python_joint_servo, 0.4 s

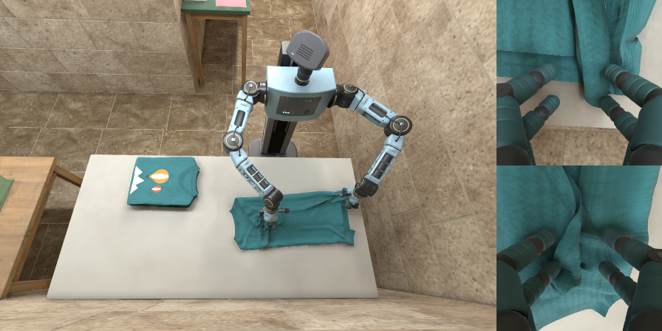R joints 82 22 -95 65 -109 66 -136, 645 -129 48, 34 0 -94, 94 7 33, 42, tips 18 -29 132, 19 29 131, -19 29 131, -19 -28 131. L joints 97 53 -119 88 -85 67 -142, 510 308 28, 0 0 -100, -100 -7 0, 41, tips 18 29 131, 19 -28 131, -19 -29 131, -19 29 131. Torso joints 667. Base. Camera 845 -268 1226, -40 3 -91, -1 100 3
right.servo_j([1.425, 0.390, -1.654, 1.136, -1.894, 1.146, -2.380])
right.gripper.move(0.042)
right.move_thumb(0.018, -0.029, 0.132)
right.move_index(0.019, 0.029, 0.131)
right.move_middle(-0.019, 0.029, 0.131)
right.move_ring(-0.019, -0.028, 0.131)
left.servo_j([1.698, 0.920, -2.070, 1.541, -1.477, 1.172, -2.485])
left.gripper.move(0.041)
left.move_thumb(0.018, 0.029, 0.131)
left.move_index(0.019, -0.028, 0.131)
left.move_middle(-0.019, -0.029, 0.131)
left.move_ring(-0.019, 0.029, 0.131)
torso.move(0.667)
base.move(0.000, 0.000, 0.000)

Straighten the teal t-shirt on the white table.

right.servo_j([1.430, 0.367, -1.648, 1.090, -1.889, 1.139, -2.404])
right.gripper.move(0.032)
right.move_thumb(0.018, -0.028, 0.131)
right.move_index(0.019, 0.028, 0.131)
right.move_middle(-0.019, 0.028, 0.131)
left.servo_j([1.689, 0.893, -2.060, 1.491, -1.459, 1.180, -2.510])
left.gripper.move(0.010)
left.move_thumb(0.018, 0.016, 0.128)
left.move_index(0.019, -0.010, 0.127)
left.move_middle(-0.019, -0.011, 0.127)
left.move_ring(-0.019, 0.011, 0.127)
